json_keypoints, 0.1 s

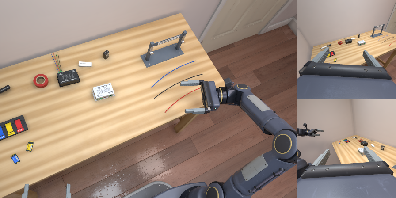R 455 -226 1031, 38 92 -9, 91 -39 -11, 110. L 359 344 1039, 90 -38 -22, -42 -89 -17, 110. Camera 227 237 1956, 27 -32 -91, -45 -88 17
{"right": {"points": [409.1, -336.3, 1041.5, 395.6, -200.6, 1038.3, 514.4, -251.4, 1023.4]}, "left": {"points": [251.7, 389.1, 1065.8, 332.3, 285.6, 1028.0, 386.6, 401.7, 1049.8]}}

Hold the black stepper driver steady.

{"right": {"points": [409.0, -336.3, 1041.5, 395.5, -200.5, 1038.2, 514.3, -251.3, 1023.4]}, "left": {"points": [297.0, 360.3, 1061.1, 379.1, 260.6, 1017.0, 429.8, 378.9, 1035.5]}}
